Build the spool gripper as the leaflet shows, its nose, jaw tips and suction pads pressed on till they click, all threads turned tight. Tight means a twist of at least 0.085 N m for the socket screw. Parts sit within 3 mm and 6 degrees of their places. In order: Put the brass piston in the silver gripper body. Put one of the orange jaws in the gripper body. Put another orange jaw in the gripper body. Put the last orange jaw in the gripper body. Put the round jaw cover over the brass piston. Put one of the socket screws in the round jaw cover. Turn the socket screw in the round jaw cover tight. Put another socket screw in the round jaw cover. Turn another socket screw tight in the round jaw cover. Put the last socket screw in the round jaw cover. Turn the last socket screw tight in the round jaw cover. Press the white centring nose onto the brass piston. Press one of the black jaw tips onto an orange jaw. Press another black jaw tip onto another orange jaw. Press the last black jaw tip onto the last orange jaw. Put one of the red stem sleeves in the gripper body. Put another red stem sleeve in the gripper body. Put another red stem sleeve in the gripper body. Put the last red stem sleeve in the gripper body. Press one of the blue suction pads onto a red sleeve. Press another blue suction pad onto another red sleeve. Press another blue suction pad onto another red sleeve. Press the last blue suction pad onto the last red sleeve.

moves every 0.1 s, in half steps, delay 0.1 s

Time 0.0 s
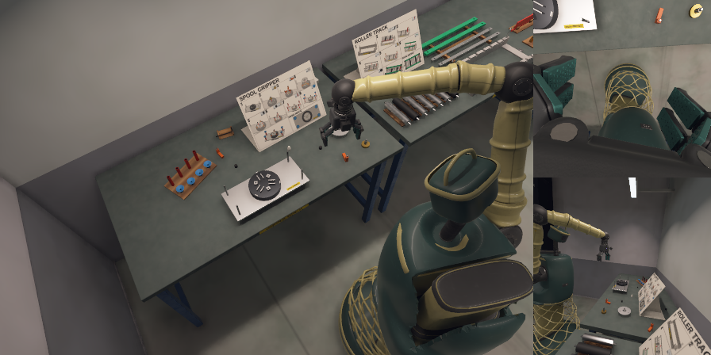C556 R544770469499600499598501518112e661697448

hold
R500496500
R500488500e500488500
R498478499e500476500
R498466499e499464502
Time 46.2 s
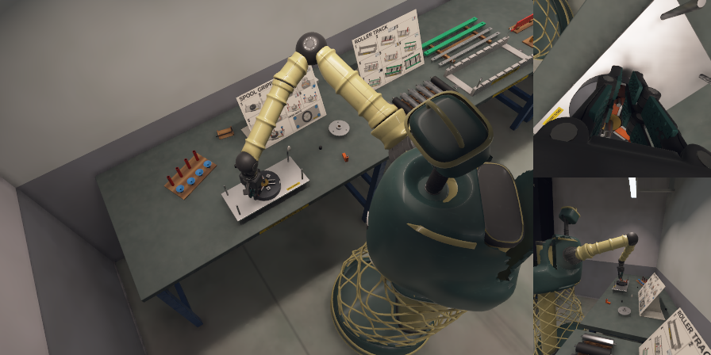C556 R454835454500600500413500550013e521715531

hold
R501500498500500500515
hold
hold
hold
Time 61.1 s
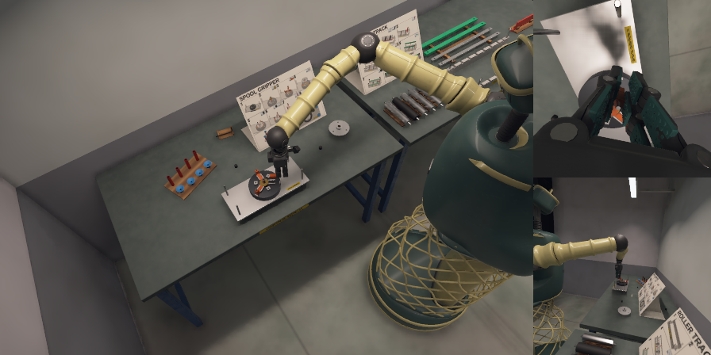C556 R483825470500600500500500400013e571731542

R497542500
R500534500
R500526500
R500520500
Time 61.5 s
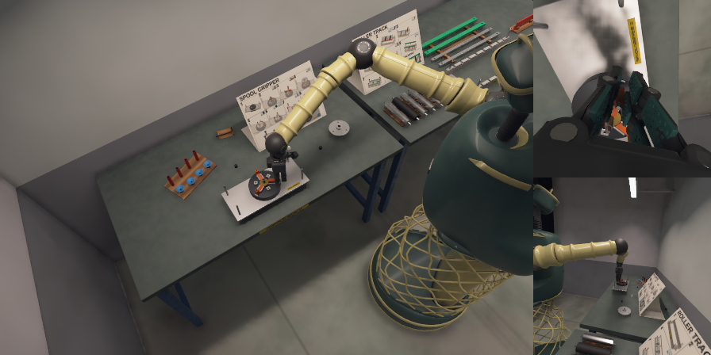C556 R483834471500600500500500400013e570735541

R501516498
R501510498
hold
hold
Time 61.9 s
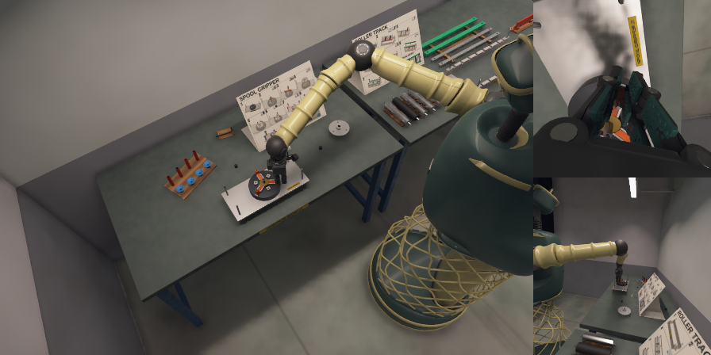C556 R483836471499600500500500400013e570736541

R500502500500500497514
hold
R500502500500500500500
hold
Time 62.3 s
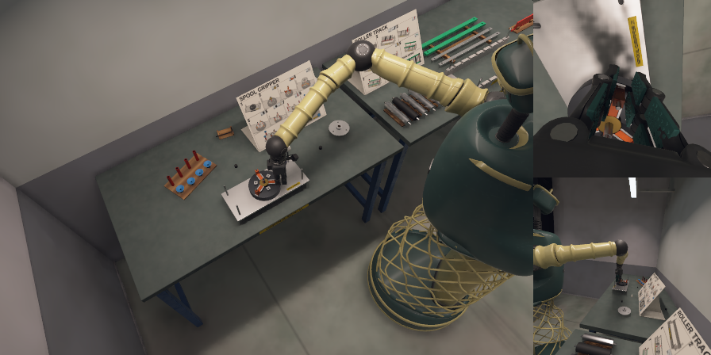C556 R483837471500600500500500400027e570736541

hold
hold
hold
R500490500
R501478498
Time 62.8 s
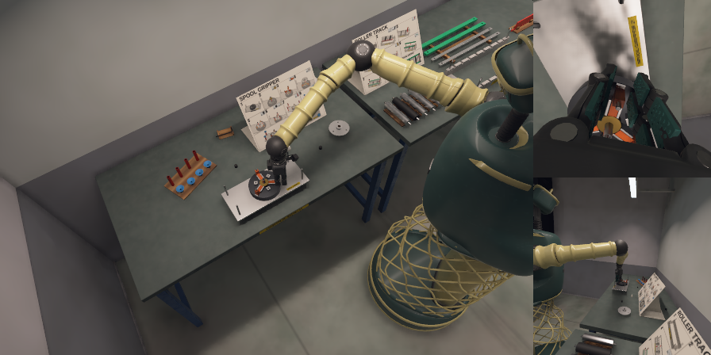C556 R483837471500600500500500400027e570736541

R501466498e505488504
R503458502500502500528
R521450525500510500500
R542448551500520500500
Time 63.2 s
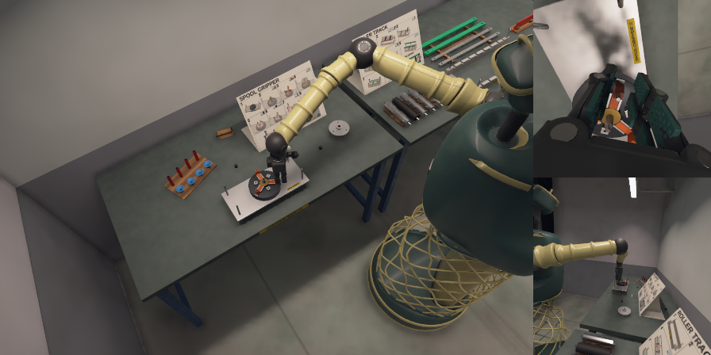C556 R483830471500600500500500400027e571733542

R561460569500526500500e558462567
R570478578498530499500e565474574
R569494582498530499500e569476572
R571500583501530498500e570480568
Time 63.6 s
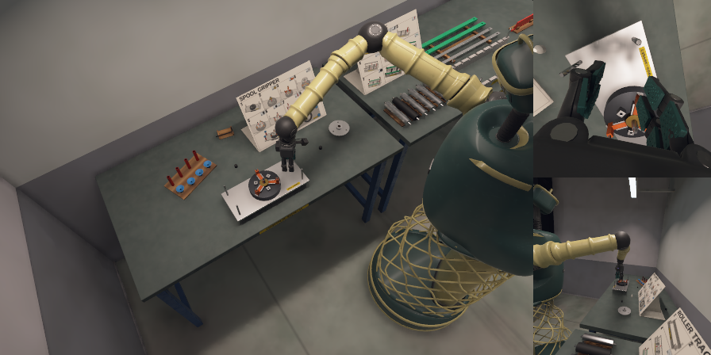C556 R496822486499600500479499402055e587723559

R572502582501532498500e569486565
R572504582500532497500e573486563
R572508582500532497500e574486558
R572510582500532500500e577492558
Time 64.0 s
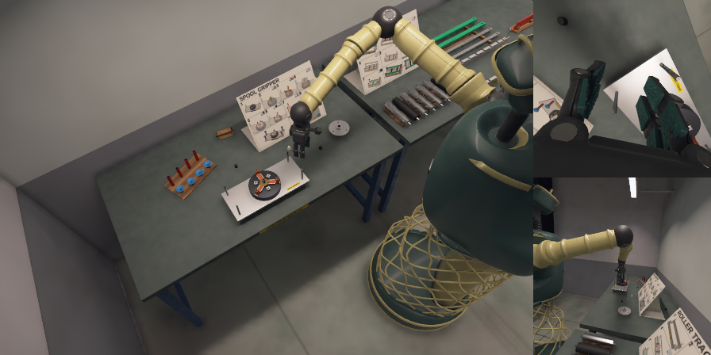C556 R512822504499600500457500410055e603720573

R570514580500530500500e579498558
R570514580501530498500e578500552
R570516578501530498500e579502548
R568518579501530498500e580504546
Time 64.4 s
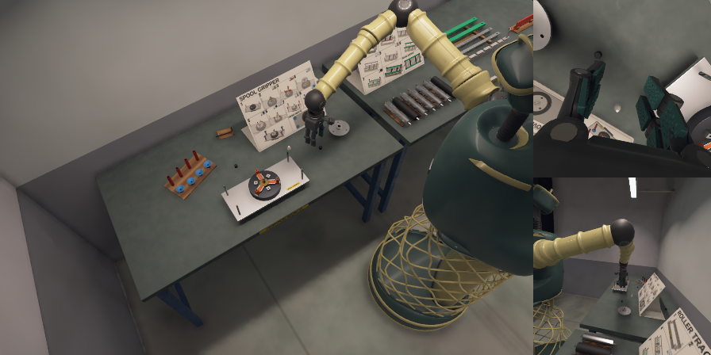C556 R527825521499600500437499422055e621720585

R568518579500530497500e583504543
R570522578498532499500e584510541
R570526578500532500500e582518537
R568528577501530498500e581518534
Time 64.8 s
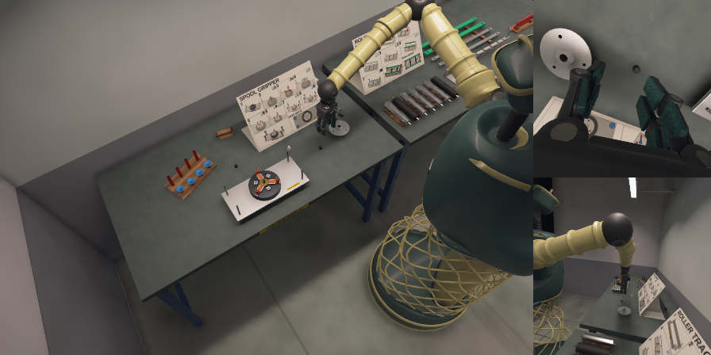C556 R542830538499600499421499439055e639722594

R565532574501530498500e578520529
R556536565501526498500e568522525
R540536547501518498500
R524532528
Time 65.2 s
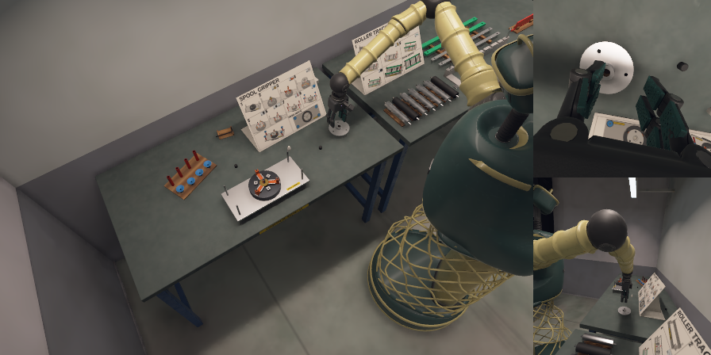C556 R554836552500600500411499455055e652726599

R510520510
R502506501
hold
hold
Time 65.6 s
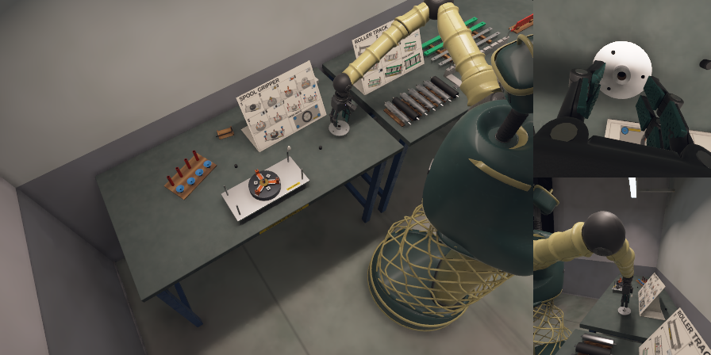C556 R558841556500600500409500458055e655728600

hold
hold
R500498497
hold
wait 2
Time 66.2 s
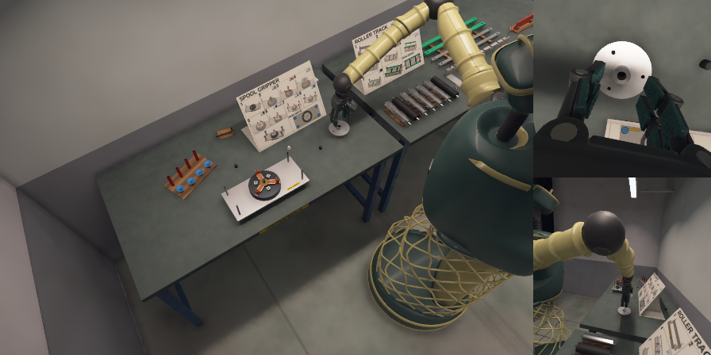C556 R558841556500600500409500458055e655728600

R500514500
R501528498
R501538498e492518504
R500538500e492518504
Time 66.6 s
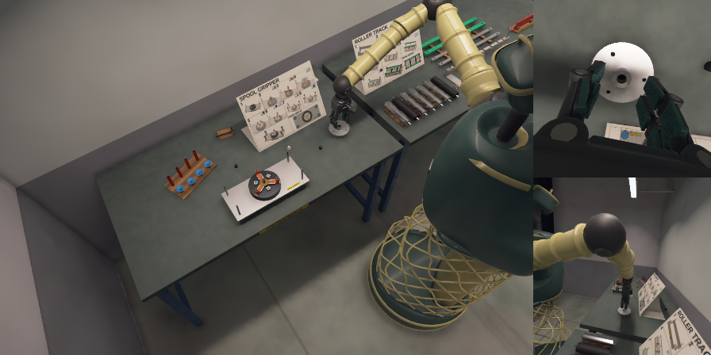C556 R558846556500600500409500458055e653730600

R500536500e490518503
R501528498
R501516498
hold
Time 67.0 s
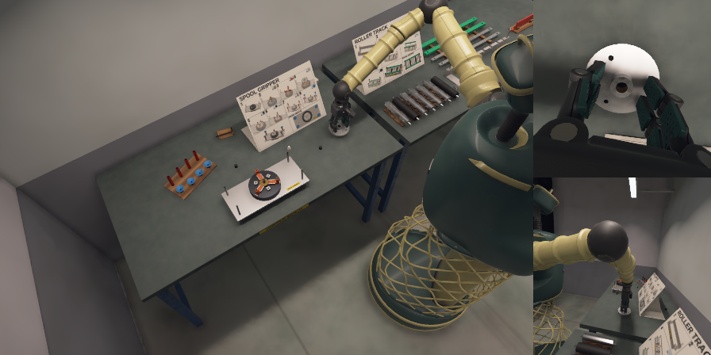C556 R558852556501600500409500458055e651733600

hold
R500498497502498501460
R498498499500498500460
R498500499500500500460
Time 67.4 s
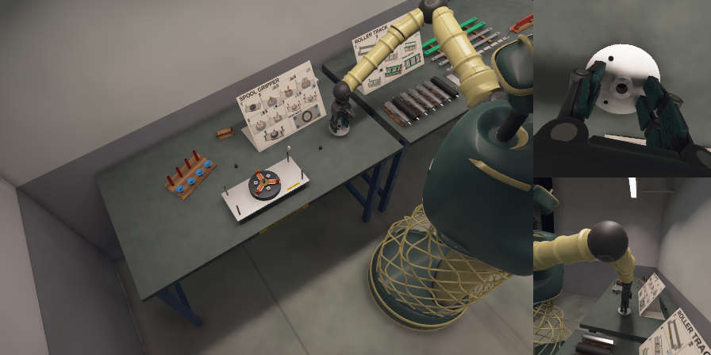C556 R558852556500600500410500457036e651733600

R500500500500500500463
R501500498500500500500
hold
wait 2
R500482500
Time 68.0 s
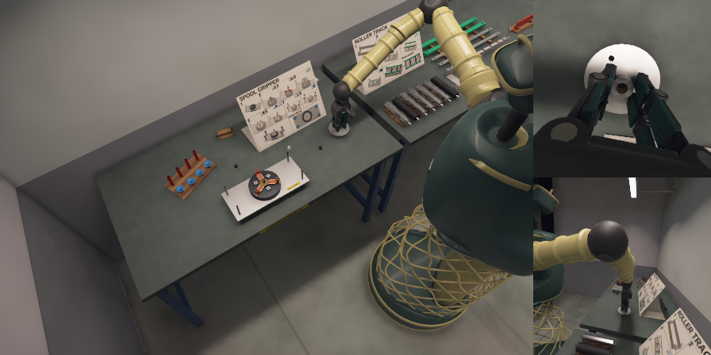C556 R558852556500600500410500457027e651733600

R498458496
R485432484500504500500e500474493
R468420469500510500500e485464487
R446426451500512500500e455460477
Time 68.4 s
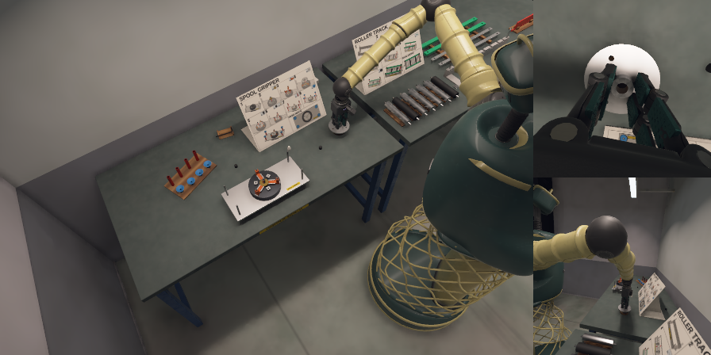C556 R557844555500600500409500458027e652729600

R431436438500512500500e429464468
R424450430500514500500e418468463
R423460429500514500500e413474459
R422466426500514500500e411478455
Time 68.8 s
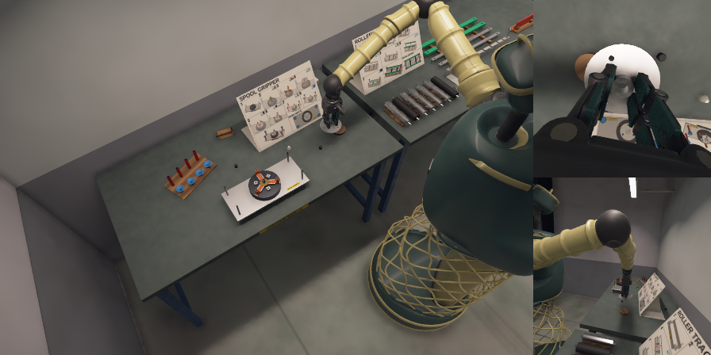C556 R541829541500600500405500469027e634720591

R420470427499514502500e412480451
R418474426500514503500e414484448
R419476424500512503500e414488445
R419480424500512500500e416490442
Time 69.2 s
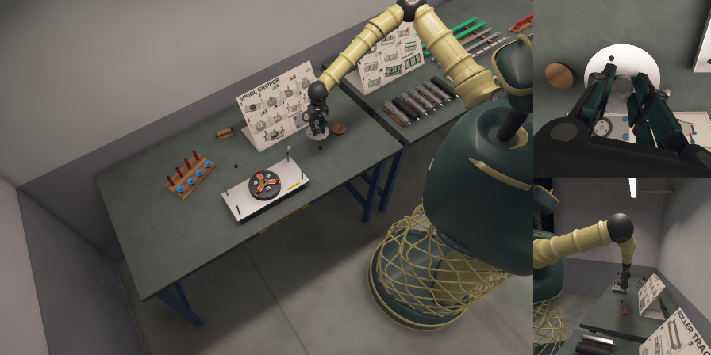C556 R524823525500600500402500479027e615716580

R418482423499514502500e417494437
R418486423499514502500e420500437
R418486426500514503500e422502434
R420488427502514501500e424504430
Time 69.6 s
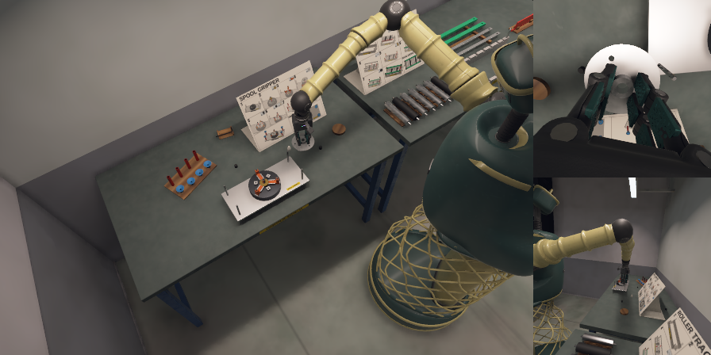C556 R508820511500600500401500488027e601715569

R419490424500514500500e427508427
R418492423499514502500e430512427
R416496425500514503500e432516423
R418498426500512503500e434520420
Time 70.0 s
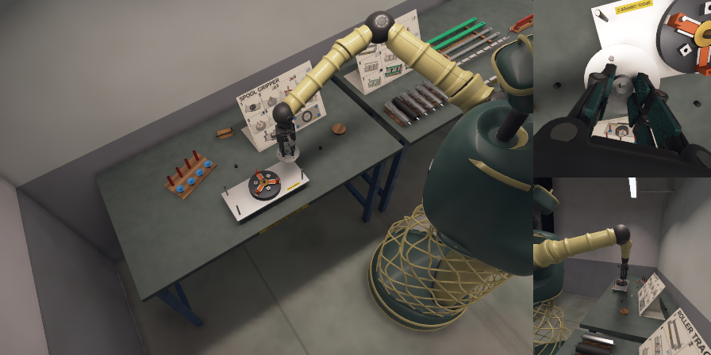C556 R487818492501600500400501500027e581718549

R421504425500512503500e435524416
R420510427500514503500e438532415
R425514433500512503500e446536421
R445522450500508503500
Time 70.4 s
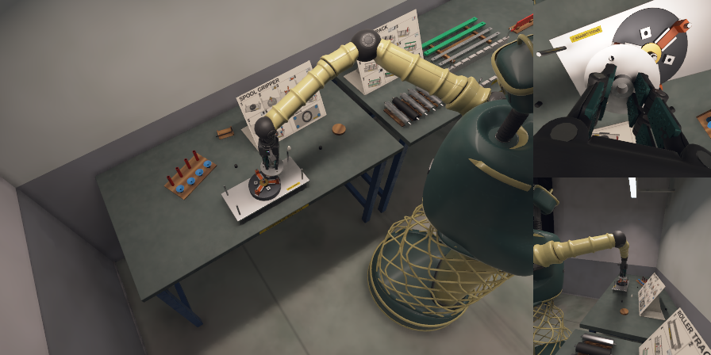C556 R470819476501600500400501510027e567725531

R465524470
R485516489
R496504499
R502500501500500500500
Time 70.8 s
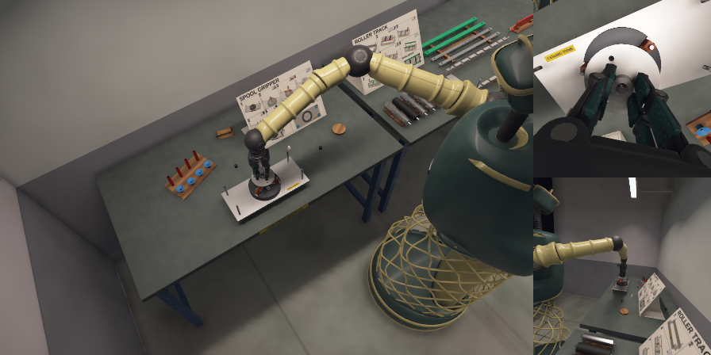C556 R463824471500600500401500512027e564729525

hold
R500502500
R502510501
R502520501500502500500
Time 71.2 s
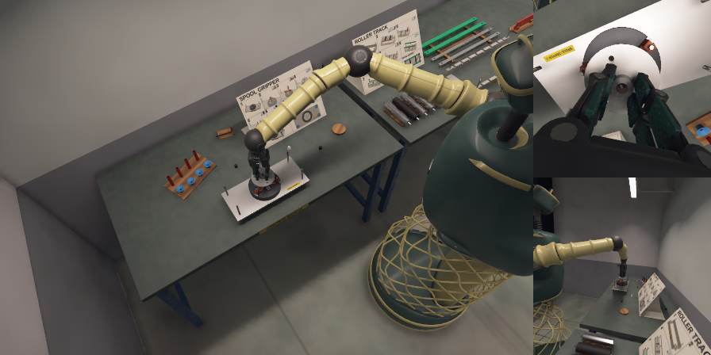C556 R463824470500600500401500512027e563729525

R500524500
R500526500
R500526500
R500524500
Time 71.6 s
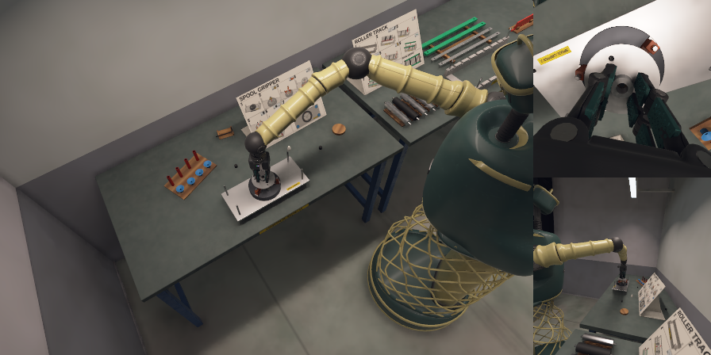C556 R463830471500600500401500513027e562732524

R500522500e498518503
R500522500
R500514500
hold
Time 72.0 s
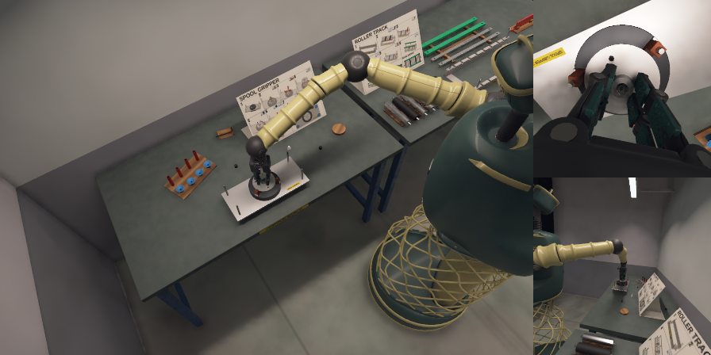C556 R463835471500600500401500513027e562735524

hold
R500498500
hold
hold
hold
R500500500500500500514
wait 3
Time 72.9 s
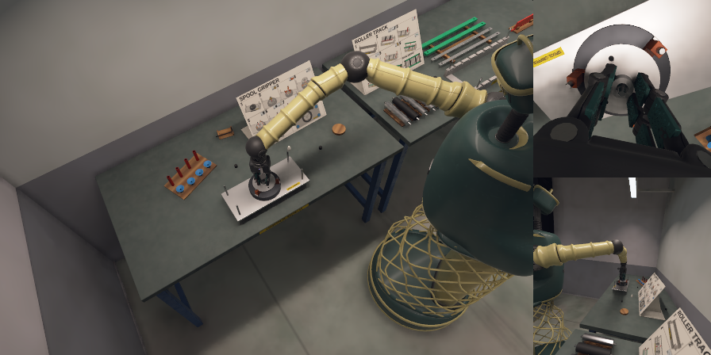C556 R463835471500600500401500513027e562735524

hold
hold
hold
hold
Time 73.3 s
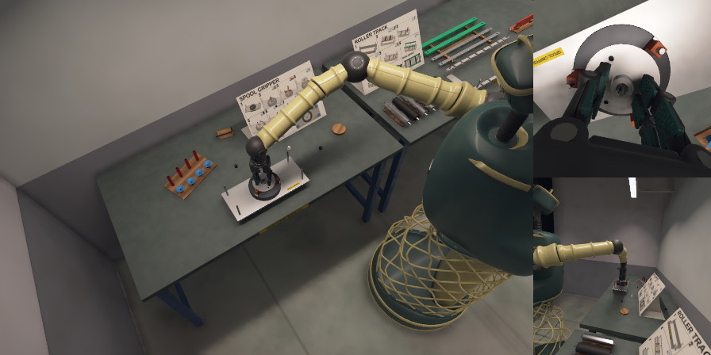C556 R463835471500600500401500513041e562735524

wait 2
R500492500
R502484501
R503474500
R503464500
R504436508500498500500e513468512
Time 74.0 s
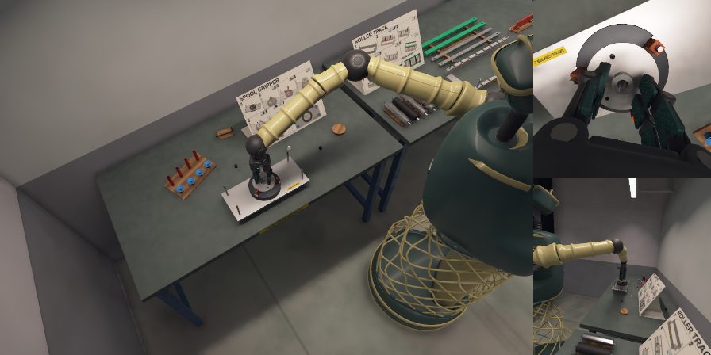C556 R463831471500600500401500513041e563732525

R508412516500496500500e522454521
R517402532500494500500e530446530
R523406546500494500500e538446540
R530414561498494499500e544448549
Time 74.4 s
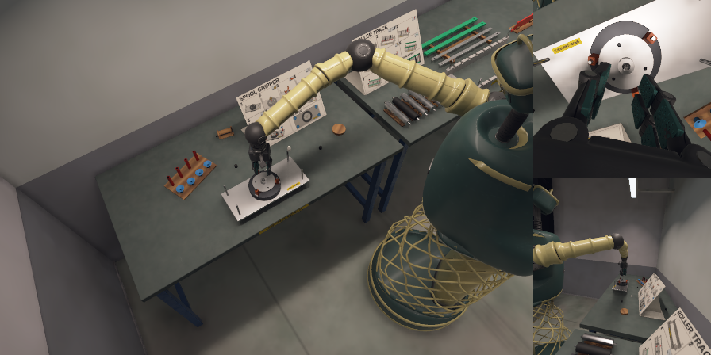C556 R466812476499600500400499510041e569721531

R533422571500494497500e549454555
R538430577501494498500e551462559
R540438581501494498500e555466560
R541444584500494497500e555474560
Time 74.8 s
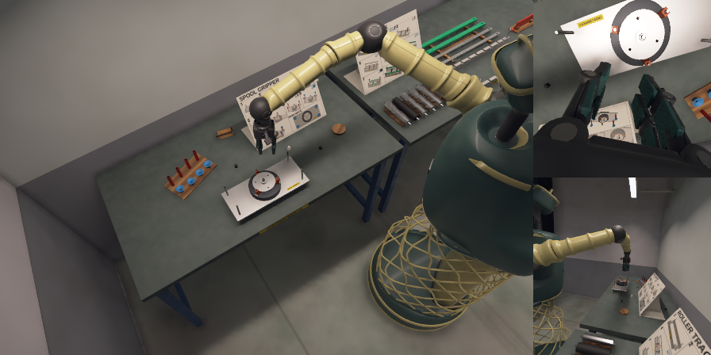C556 R473796491499600500400499505041e581711544

R541448587498494499500e557476558
R543454591500494500500e559476558
R543458591501494498500e561482556
R543462591501494498500e559488555
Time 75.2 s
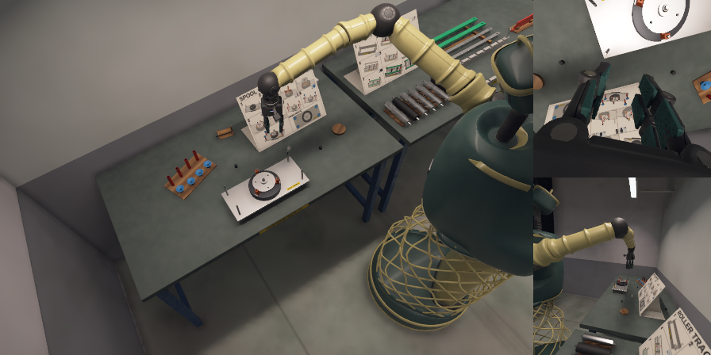C556 R483785510499600500400499500041e594706557

R544466593501494498485e560492553
R545468594500494497500e561494552
R544472596500494497500e561496549
R544474596500494500500e560498546
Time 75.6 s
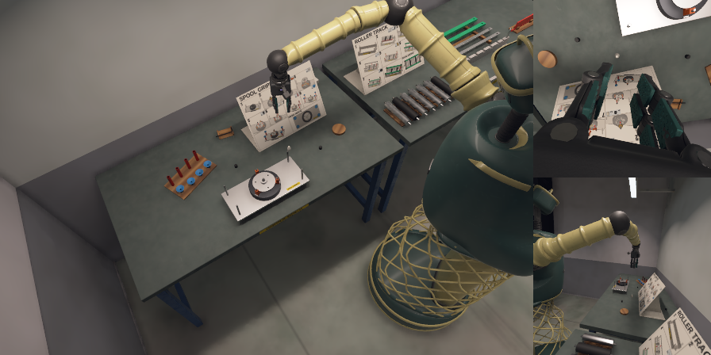C556 R492778531500600500400500496026e607705569

R544478596500494500500e562502545
R546480597501496498500e558504542
R544484599501496498500e557508541
R543488598501494498500e557508537
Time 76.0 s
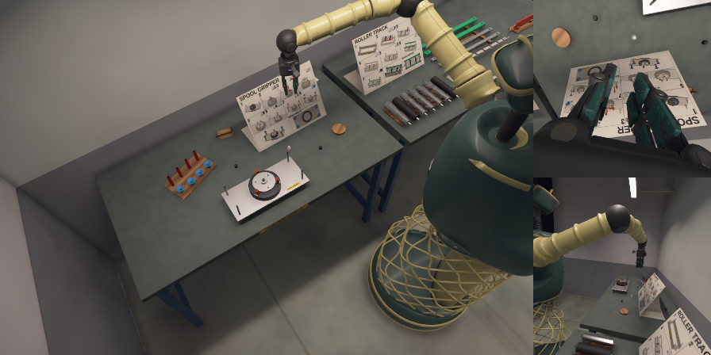C556 R501773549500600500400500492026e618705576

R544492599501494498500e554510534
R544492599500494500500e554512534
R543494598500494500500e551516532
R544498599501494498500e549516528
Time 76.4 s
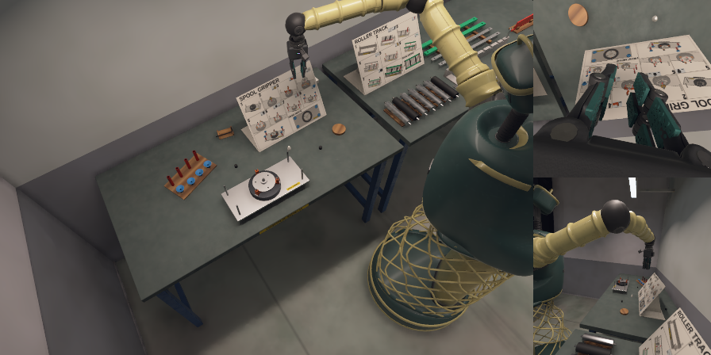C556 R511772571500600500401500488026e630708584

R543504598501494498500e546518526
R542508599500494500500e543520526
R542512599500494500500e540520524
R540514598503494500500e535522520
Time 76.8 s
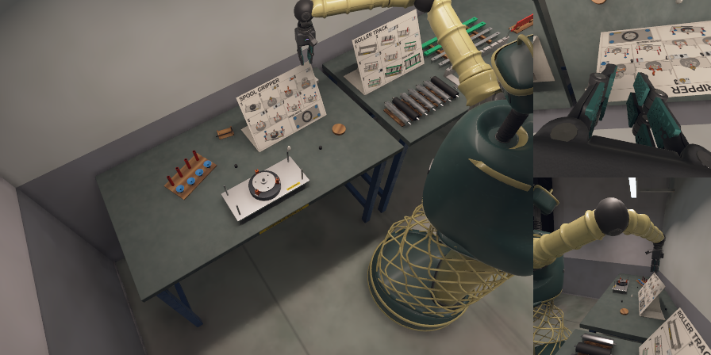C556 R521773596500600499402500483026e642713591

R538520597503494500500e530524520
R537526596500494500500e526526519
R534534596500494500500e523528516
R532544592503494500500e517530515
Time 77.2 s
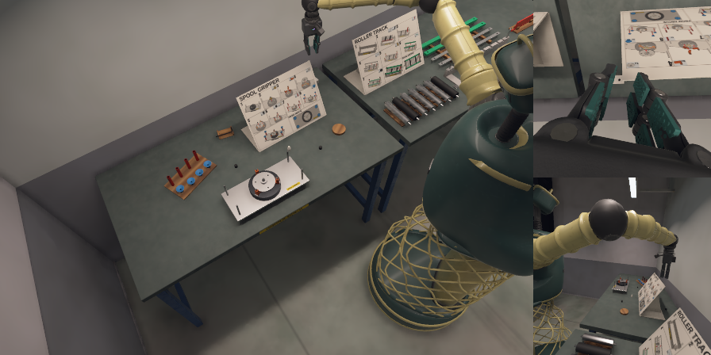C556 R530778617500600499402500478026e648719595

R529550590503494500500e511530513
R523560584500494500500e503536512
R518570575500494500500e496542512
R509582563503494500500e491542509
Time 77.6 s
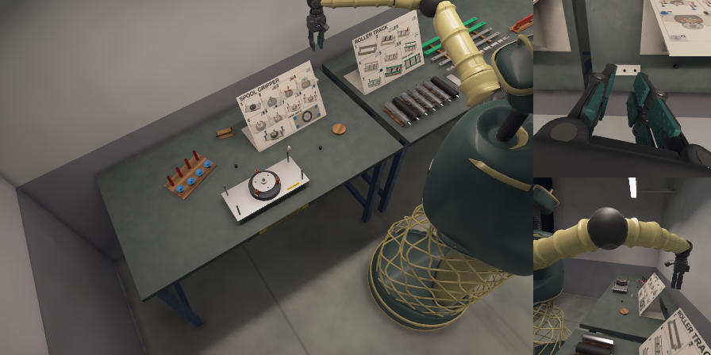C556 R535788634500600499403500474026e649725598

R501592550503494500500e483544507
R489598532502494501500e476548505
R482604514502494501500
R476604500502494501500
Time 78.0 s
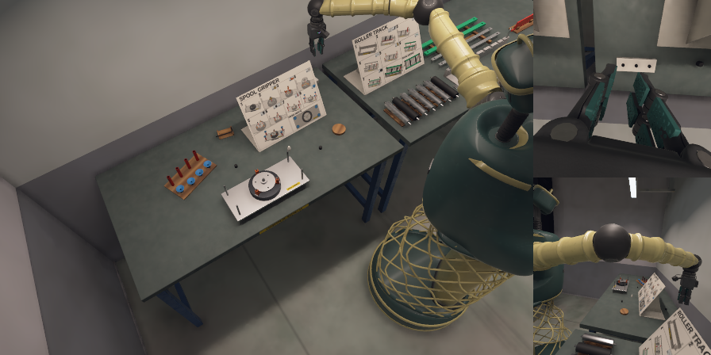C556 R536808646500600499405500470026e645735599

R469600488502494501500
R466598475502494501500e464544496
R465590470502494501500e466546495
R470570470
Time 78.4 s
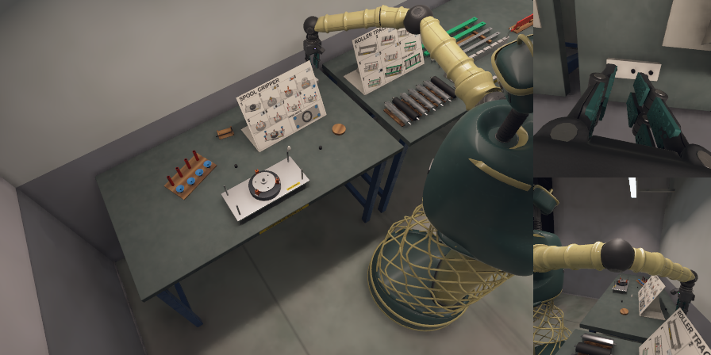C556 R530833644501600500406501465026e636747598

R478546476
R488522486
hold
hold
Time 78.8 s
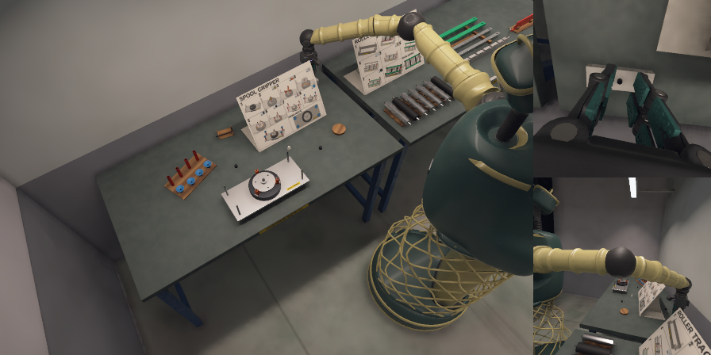C556 R526842641500600500407500464026e632749597

hold
hold
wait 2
R500496497
hold
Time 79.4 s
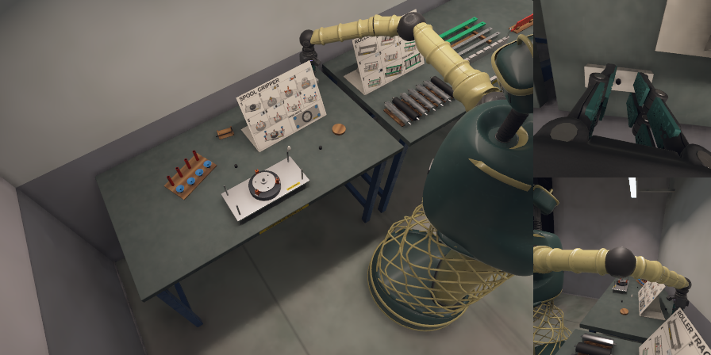C556 R526841641500600500407500464026e632749597

hold
hold
R503514500500500500492
R504530501
R502538501
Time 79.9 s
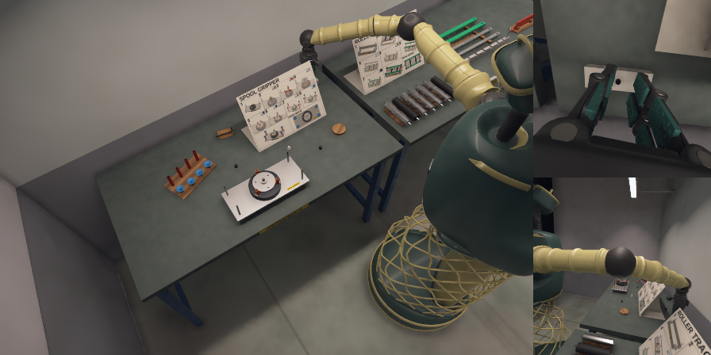C556 R526843641500600500407500464019e632750597

R502540501
R501536498
R501528498
R501514498
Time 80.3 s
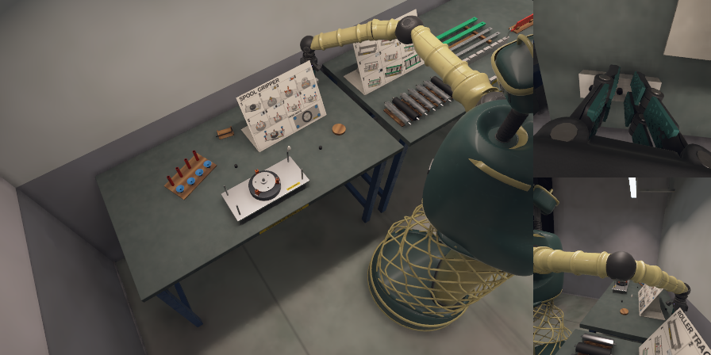C556 R526851641500600500407500464018e631754597

hold
hold
R498498499500500500482
hold
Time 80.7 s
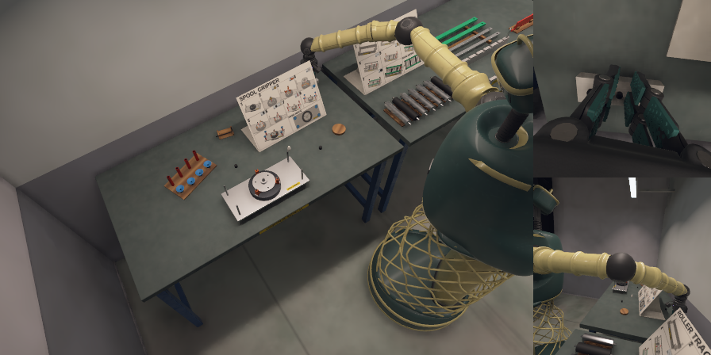C556 R527853641500600500407500464018e631754597

hold
R501500498
hold
hold
hold
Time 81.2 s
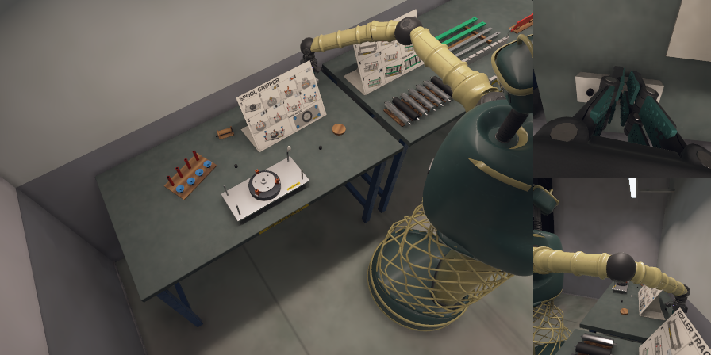C556 R527853641500600500407500464008e631754597

hold
hold
R500500500
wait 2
R501484498
R503466502500498500500e515488503
R521446518500494500500e527482510
R540432534500488500500e542472513
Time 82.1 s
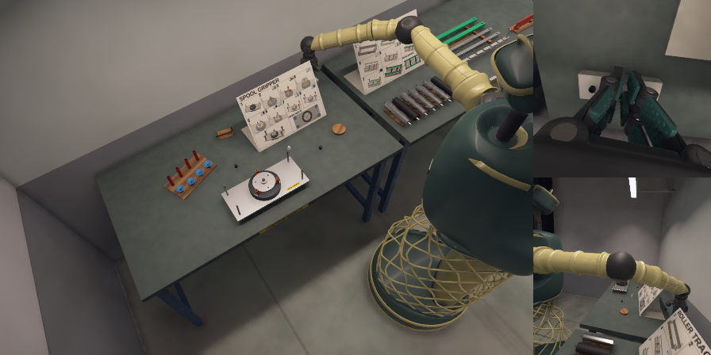C556 R527848642500600500407500463008e634752598

R550418544500484500500e551468515
R554414542498480499500
R555410537498480499500
R550404529500480500500
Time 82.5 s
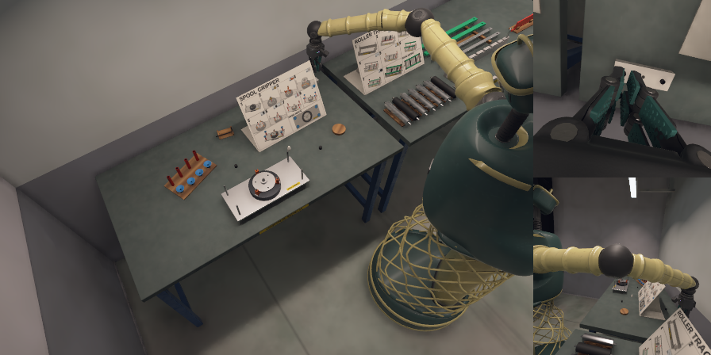C556 R538831651499600500413499451008e646744601

R549400514501478498500e556464508
R546400498501478498500
R534404470498480499500
R519412442498480499500
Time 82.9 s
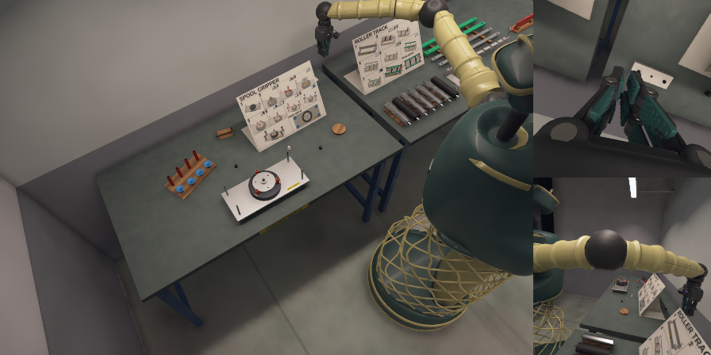C556 R549810653499600501422500438008e658736602

R503428418500478497500e534470497
R490446401500478497500e520478497
R479466396498480499500e508480496
R471478393498480499500e496482495
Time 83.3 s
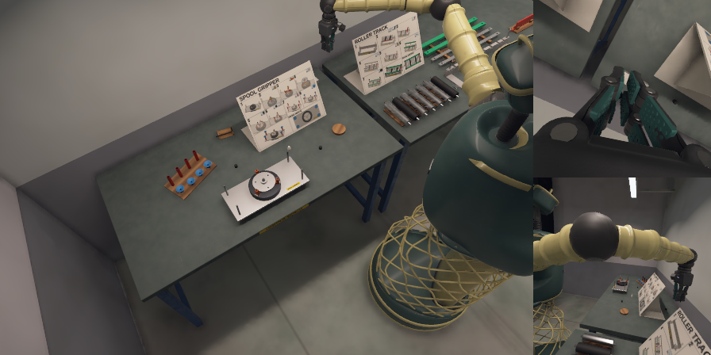C556 R549796635500600501432500426008e664730602

R468486391498478499500e484488495
R465494388498478499500
R462498389498480499500
R461502390498480499500
